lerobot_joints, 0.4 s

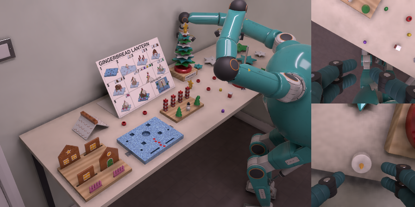R joints 120 59 -82 52 99 -91 -59, 676 -303 73, 0 1 -100, 20 98 1, 49, tips 0 -34 145, 12 33 146, -12 33 146. L joints 139 69 -50 115 -48 115 3, 342 147 306, 0 0 -100, 0 -100 0, 17, tips 0 17 145, 12 -17 147, -12 -17 147. Torso joints 330. Base. Camera 253 1427 937, 27 -77 -58, -94 -33 0
{"right_j1.pos": 120.0, "right_j2.pos": 58.7, "right_j3.pos": -82.0, "right_j4.pos": 51.7, "right_j5.pos": 99.5, "right_j6.pos": -91.4, "right_j7.pos": -58.5, "right_grip.pos": 39, "right_thumb_x.pos": 0.0, "right_thumb_y.pos": -33.9, "right_thumb_z.pos": 145.0, "right_index_x.pos": 11.5, "right_index_y.pos": 32.5, "right_index_z.pos": 146.1, "right_middle_x.pos": -11.5, "right_middle_y.pos": 32.5, "right_middle_z.pos": 146.1, "left_j1.pos": 138.6, "left_j2.pos": 68.8, "left_j3.pos": -49.8, "left_j4.pos": 115.0, "left_j5.pos": -47.9, "left_j6.pos": 115.2, "left_j7.pos": 2.6, "left_grip.pos": 13, "left_thumb_x.pos": 0.0, "left_thumb_y.pos": 17.4, "left_thumb_z.pos": 145.3, "left_index_x.pos": 11.5, "left_index_y.pos": -16.6, "left_index_z.pos": 146.6, "left_middle_x.pos": -11.5, "left_middle_y.pos": -16.6, "left_middle_z.pos": 146.6, "t1.pos": 330.0, "forward.pos": 0.0, "left.pos": 0.0, "turn_left.pos": 0.0}

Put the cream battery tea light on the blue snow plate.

{"right_j1.pos": 118.3, "right_j2.pos": 59.3, "right_j3.pos": -81.7, "right_j4.pos": 52.9, "right_j5.pos": 99.1, "right_j6.pos": -89.9, "right_j7.pos": -58.3, "right_grip.pos": 40, "right_thumb_x.pos": 0.0, "right_thumb_y.pos": -34.2, "right_thumb_z.pos": 145.1, "right_index_x.pos": 11.5, "right_index_y.pos": 32.9, "right_index_z.pos": 146.1, "right_middle_x.pos": -11.5, "right_middle_y.pos": 32.9, "right_middle_z.pos": 146.1, "left_j1.pos": 138.6, "left_j2.pos": 68.8, "left_j3.pos": -49.8, "left_j4.pos": 115.0, "left_j5.pos": -47.9, "left_j6.pos": 115.2, "left_j7.pos": 2.6, "left_grip.pos": 13, "left_thumb_x.pos": 0.0, "left_thumb_y.pos": 18.0, "left_thumb_z.pos": 145.5, "left_index_x.pos": 11.5, "left_index_y.pos": -16.8, "left_index_z.pos": 146.3, "left_middle_x.pos": -11.5, "left_middle_y.pos": -16.8, "left_middle_z.pos": 146.3, "t1.pos": 330.0, "forward.pos": 0.0, "left.pos": 0.2, "turn_left.pos": 0.0}
